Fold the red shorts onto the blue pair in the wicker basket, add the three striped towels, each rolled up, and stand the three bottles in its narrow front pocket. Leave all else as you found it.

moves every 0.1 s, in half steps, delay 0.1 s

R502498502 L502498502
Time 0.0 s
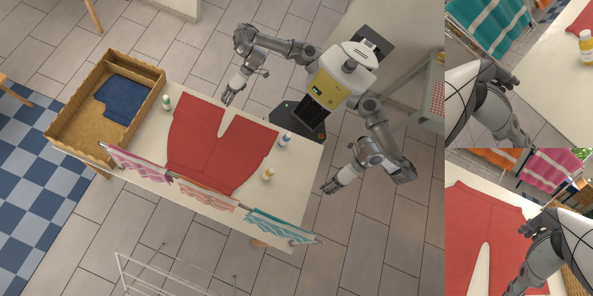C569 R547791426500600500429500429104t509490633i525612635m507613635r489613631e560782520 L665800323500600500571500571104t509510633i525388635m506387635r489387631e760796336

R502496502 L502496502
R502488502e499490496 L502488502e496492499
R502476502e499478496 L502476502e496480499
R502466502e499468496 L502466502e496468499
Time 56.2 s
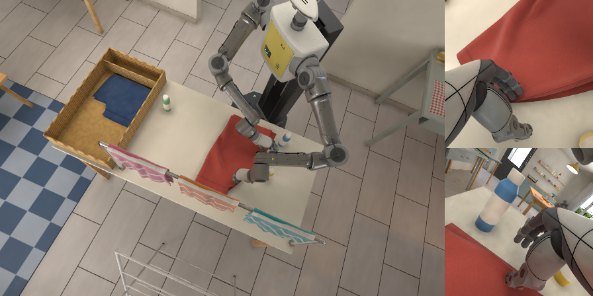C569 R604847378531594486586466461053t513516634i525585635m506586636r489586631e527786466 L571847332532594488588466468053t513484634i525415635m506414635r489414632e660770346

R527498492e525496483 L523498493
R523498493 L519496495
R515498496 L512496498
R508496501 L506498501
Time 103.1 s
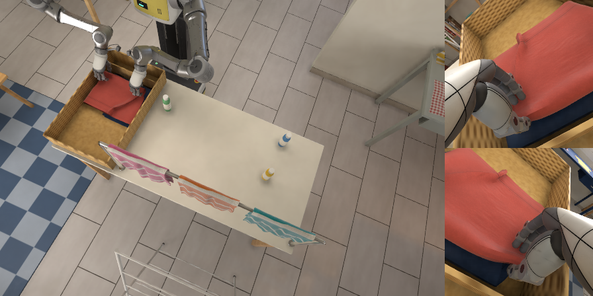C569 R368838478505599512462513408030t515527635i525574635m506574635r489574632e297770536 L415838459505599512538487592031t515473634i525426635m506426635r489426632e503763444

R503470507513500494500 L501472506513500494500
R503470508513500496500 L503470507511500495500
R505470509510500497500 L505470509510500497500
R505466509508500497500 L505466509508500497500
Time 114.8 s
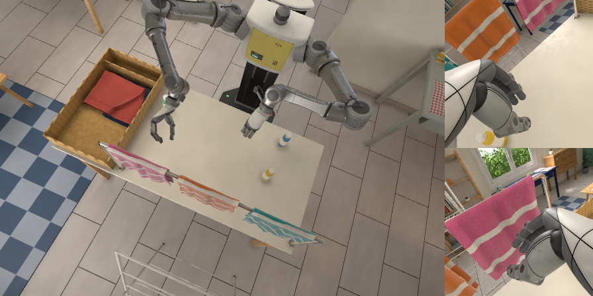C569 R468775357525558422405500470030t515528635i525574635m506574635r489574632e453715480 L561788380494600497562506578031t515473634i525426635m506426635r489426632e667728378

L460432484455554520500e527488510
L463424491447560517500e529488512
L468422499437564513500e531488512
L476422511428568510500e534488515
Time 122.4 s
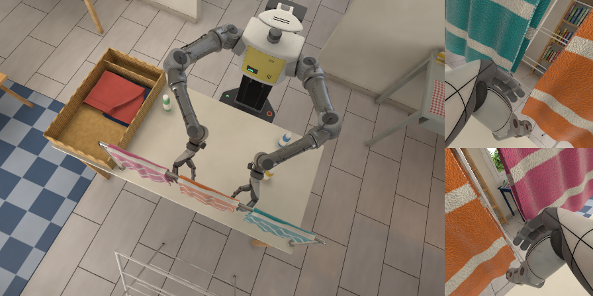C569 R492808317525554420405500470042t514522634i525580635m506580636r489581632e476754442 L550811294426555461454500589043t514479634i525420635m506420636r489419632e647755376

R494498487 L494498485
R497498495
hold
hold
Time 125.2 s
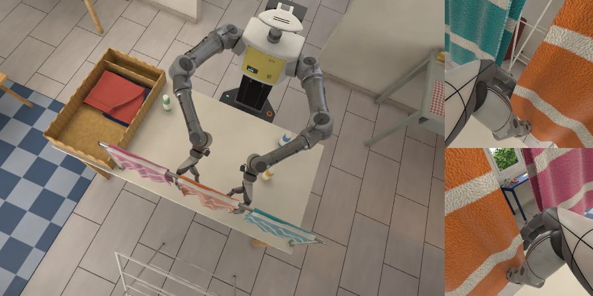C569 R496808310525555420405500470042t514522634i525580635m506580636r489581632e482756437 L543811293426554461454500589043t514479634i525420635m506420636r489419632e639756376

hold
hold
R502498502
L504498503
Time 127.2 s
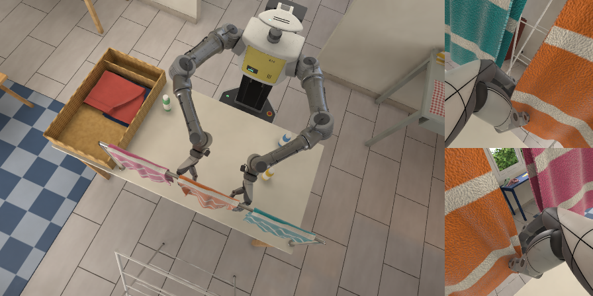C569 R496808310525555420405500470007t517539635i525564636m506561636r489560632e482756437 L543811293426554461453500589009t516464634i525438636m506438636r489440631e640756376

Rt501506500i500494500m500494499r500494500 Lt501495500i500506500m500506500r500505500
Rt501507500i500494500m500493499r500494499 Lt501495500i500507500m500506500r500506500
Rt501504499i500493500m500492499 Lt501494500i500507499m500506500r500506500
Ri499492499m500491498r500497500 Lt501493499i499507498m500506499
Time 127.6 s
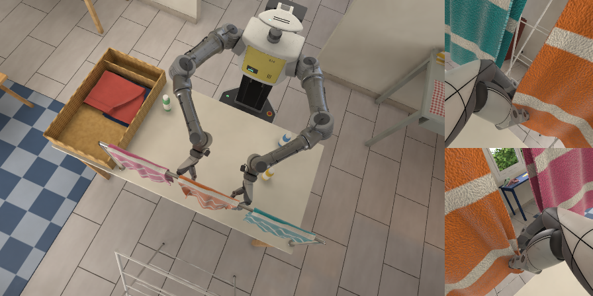C569 R496808310525555420405500470004t516539636i526560637m507558638r489553631e482756437 L543811293426554461453500589002t516462635i526443637m506444636r489447632e640756376

Rt501508498m500495497 Lt501489497i498508498m500504498
Rt503523493i498491496m499493496 Lt503476491i496514494m499508495
Rt505536487i496485493m499490494 Lt504465485i494521491m499511494
Rt506542481i495480490m498486492 Lt505463483i494522490m499512494
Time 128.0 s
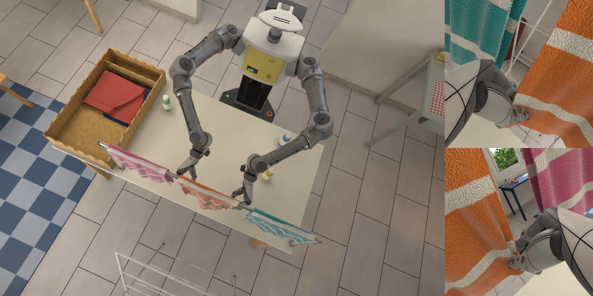C569 R496808310525555420405500470002t517540636i525558636m507558637r489551632e482756437 L543811293426554461453500589000t517460635i526444636m506445636r489448632e640756376

Rt505540481 Lt505464483
Rt505539482 Lt505464483
Rt505539482m501486493 Lt505464483
Rt505538482 Lt505464483
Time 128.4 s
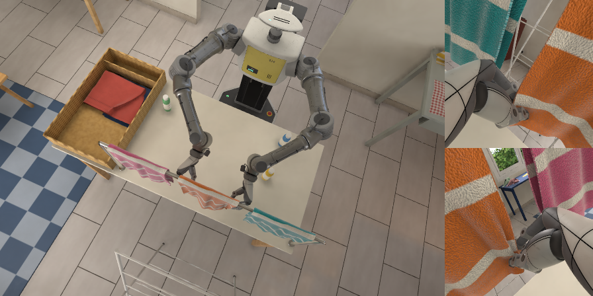C569 R496808310525555420405500470000t517542636i526558636m505558637r489551632e482756437 L543811293426554461453500589000t517460635i526445636m506445636r489448632e640756376

Rt505538482 Lt505464483
Rt505538482 Lt505464483
Rt505538482 Lt505464483
Rt505538482 Lt505464483
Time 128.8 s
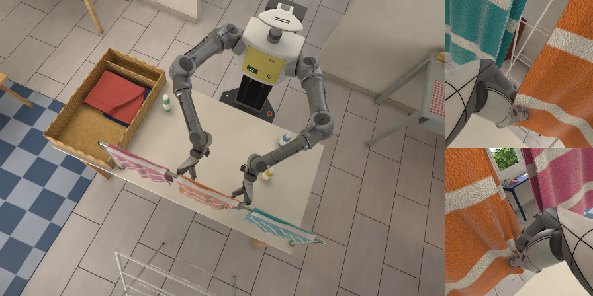C569 R496808310525555420405500470000t517542636i526558636m508558637r489551632e482756437 L543811293426554461453500589000t517460635i526445636m506445636r489448632e640756376

Rt505538482 Lt505464483
Rt505538482 Lt505464483
Rt505538482 Lt505464483
Rt505538482 Lt505464483
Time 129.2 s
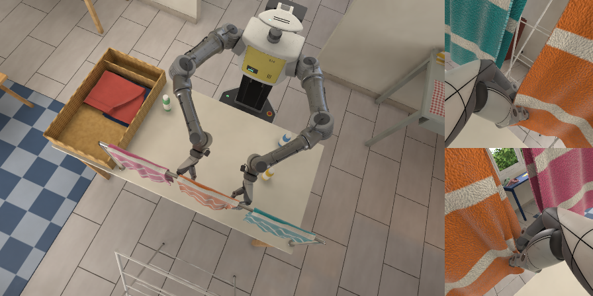C569 R496808310525555420405500470000t517542636i526558636m508558637r489551632e482756437 L543811293426554461453500589000t517460635i526445636m506445636r489448632e640756376

Rt505538482 Lt505464483
R503494510t505538482 L503494508t505464483
R507490523t505538482 L507486519500502500500t505464483
R511482538t505538482e490480515 L512474532t505464483
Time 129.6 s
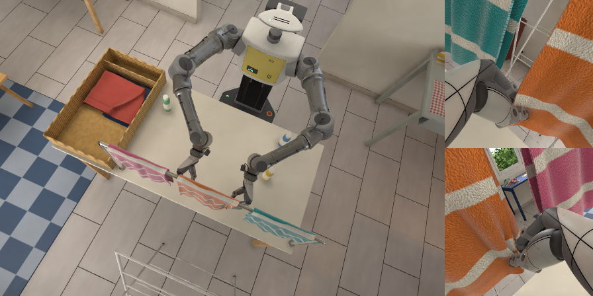C569 R497807312525555420405500470000t517542636i526558636m508558637r489551632e480755438 L544810294425554461454500589000t517460635i525445636m506446636r489448632e641754376

R513474548500498500500t505538482e485472522 L514464542500502500500t505464483
R515468551t505538482 L518460547500502500500t505464483
R515468551500498498500t505538482 L516460545t505464483
R515468549t505538482 L514460542500504500500t505464483
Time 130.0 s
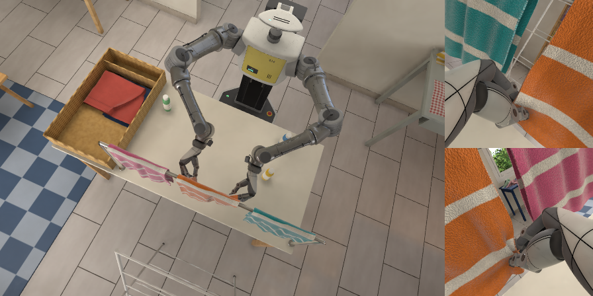C569 R500801323526554420405500469000t517542636i526558636m508558637r489551632e476747445 L547802303425554462455500589000t517460635i525445636m506446636r489448632e648748378

R513466548500496500500t505538482 L514460542t505464483
R512462546t505538482 L516458543500504500500t505464483
R512462546500496500500t505538482 L516458545500504500500t505464483e524470516
R512460544500496500500t505538482 L514456544500504500500t505464483
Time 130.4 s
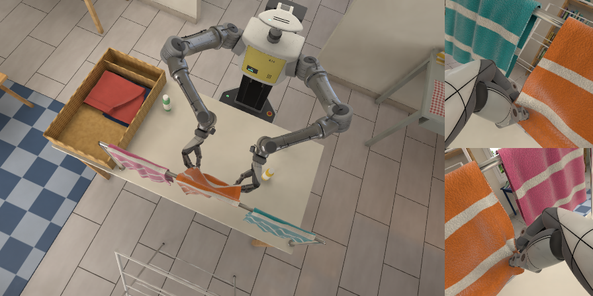C569 R503794333528554421406500467000t517542636i526558636m508558637r489551632e472741452 L551793313424554464457500590000t517460635i525445636m506446636r489448632e656741381

R510458544500496500500t505538482 L512456542500504500500t505464483
R510458542500496500500t505538482e489472533 L512458540500504500500t505464483
R510456542498496500500t505538482e491472533 L512458540500504500500t505464483
R508452542498496500500t505538482 L514456540500504502500t505464483
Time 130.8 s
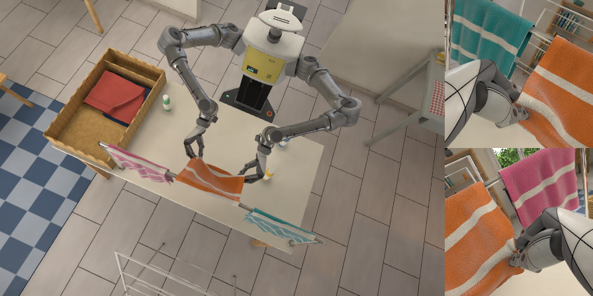C569 R505785342530553421407500465000t517542636i526558636m508558637r489551632e469735460 L553784321423554466460500591000t517460635i525445636m506446636r489448632e662735385

R508452540500496498500t505538482 L512454540500504502500t505464483
R505458533t505538482 L509460534t505464483
R505468525500498500500t505538482 L507472525500502500500t505464483
R504480515t505538482 L504484515t505464483
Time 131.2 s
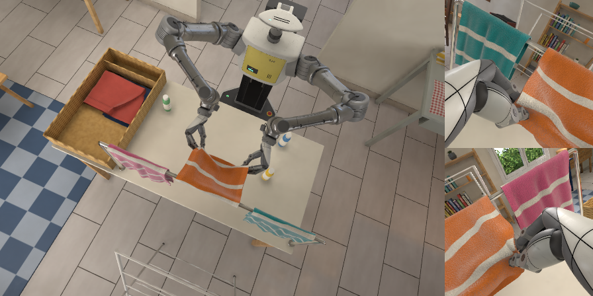C569 R506776349532553421407501463000t517542636i526558636m508558637r489551632e467731467 L555776329422553467461500592000t517460635i525445636m506446636r489448632e666732389

R501492506500498500500t505538482 Lt505464483
Rt505538482 Lt505464483
Rt505538482 Lt505464483
Rt505538482 Lt505464483
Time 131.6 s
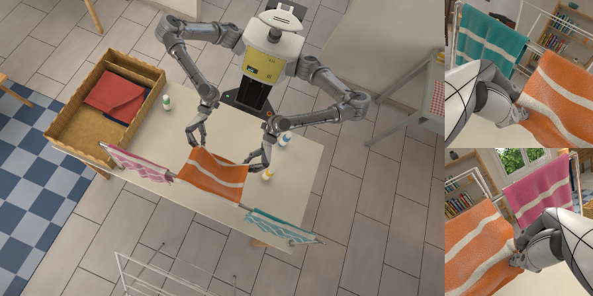C569 R506775349533553422407501462000t517542636i526558636m508558637r489551632e467730468 L555776329422553467462500592000t517460635i525445636m506446636r489448632e667731389

Rt505538482 Lt505464483
Rt505538482 L502496502t505464483
Rt505538482 Lt505464483
Rt505538482 Lt505464483
Rt505538482 Lt505464483
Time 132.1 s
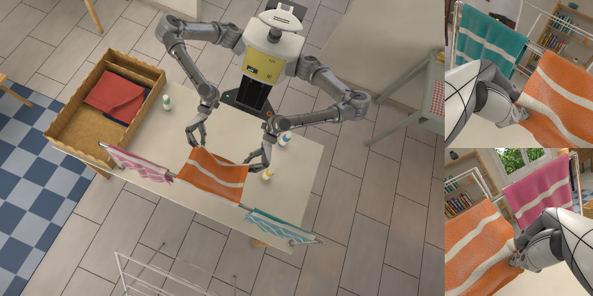C569 R506775350533553422407501462000t517542636i526558636m508558637r489551632e467730468 L556775329422553467462500592000t517460635i525445636m506446636r489448632e667731389

Rt505538482 Lt505464483
R501496504t505538482 L501496504t505464483
R503494507t505538482 L503494507t505464483
R503492510t505538482 L505492511t505464483
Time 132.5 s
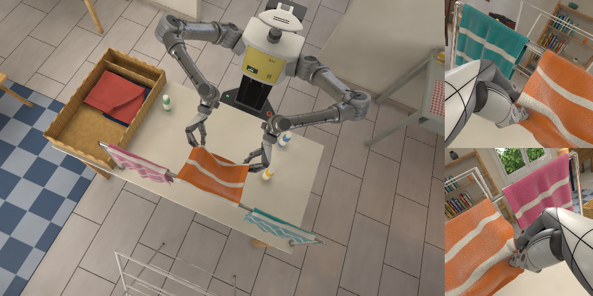C569 R506775350533553422407501462000t517542636i526558636m508558637r489551632e467730468 L556775329422553467462500592000t517460635i525445636m506446636r489448632e667731389

R502492512t505538482 L505492511t505464483
R503492510t505538482 L505492511t505464483
R503492510t505538482 L505492511t505464483
R503492510t505538482 L505492511t505464483
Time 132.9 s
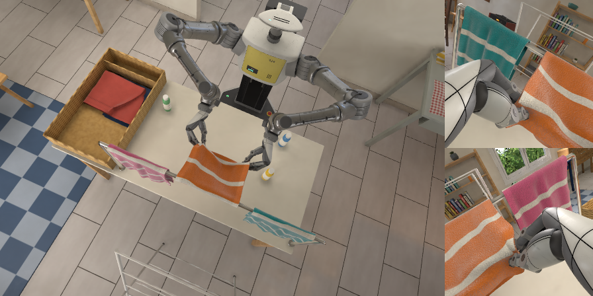C569 R507774352533553422407501462000t517542636i526558636m508558637r489551632e466730470 L557774331422553467462500592000t517460635i525445636m506446636r489448632e668730390

R502492512t505538482 L505490511t505464483
R502490512t505538482 L504490513t505464483
R502490512t505538482 L504490513500502500500t505464483
R502492512498500502500t505538482 L504492513t505464483
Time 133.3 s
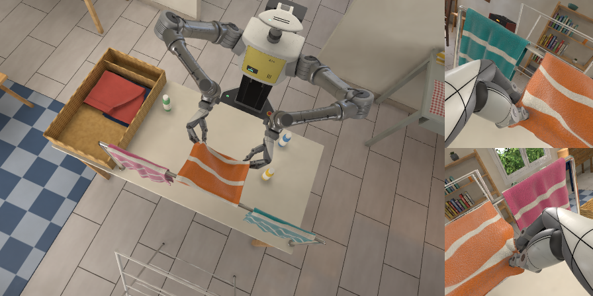C569 R507772354533553422407501462000t517542636i526558636m508558637r489551632e466729471 L557772333421553468462500592000t517460635i525445636m506446636r489448632e669730391

R502492512t505538482 L504492513t505464483
R502492512t505538482 L504490513t505464483
R504490513t505538482 L504490513t504465483
R504490513t505538482 L506492515t504465484e499494504
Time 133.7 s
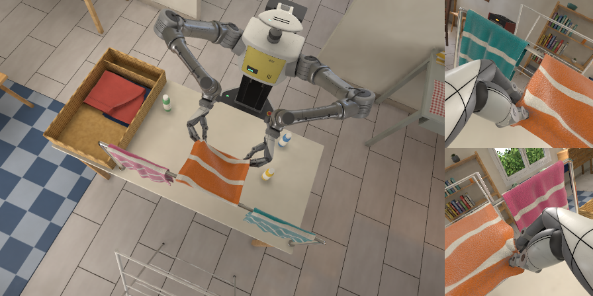C569 R508771356532552421407500462000t517542636i526558636m508557637r489551632e465728473 L558771334421553468462500593000t517459635i526444636m506446636r489448632e670729391

R502490512t505538482 L506492515500500502500t504465484
R502490512t505538482 L506490515t504466484
R500500500t505538482 L502500502t504466484
Rt505538482 Lt504466484
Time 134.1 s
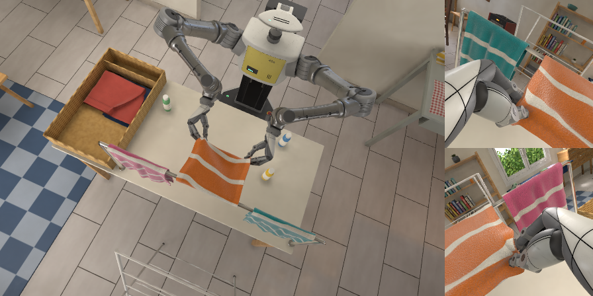C569 R508770356532552421407500462000t517542636i526558636m508557637r489551632e465728473 L558770335421552468462500592000t517458635i526443637m506446636r489448632e671728392

Rt505538482 Lt504466484
Rt505538482 Lt504466484
Rt505538482 Lt504466484
Rt505538482 Lt504466484
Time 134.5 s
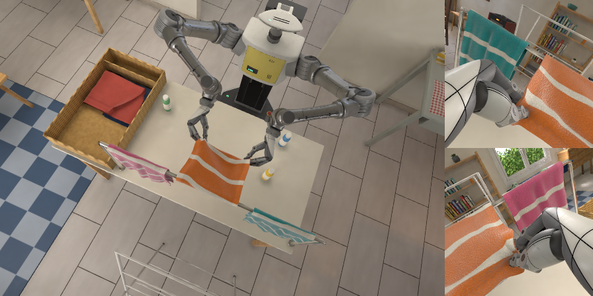C569 R508770356532552421407500462000t517542636i526558636m508557637r489551632e465728473 L558770335421552468462500593000t517458635i526443637m506446636r489448632e671728392

Rt505538482 Lt504466484
Rt505538482 Lt504466484
Rt505538482 Lt504466484
Rt505538482 Lt504466484
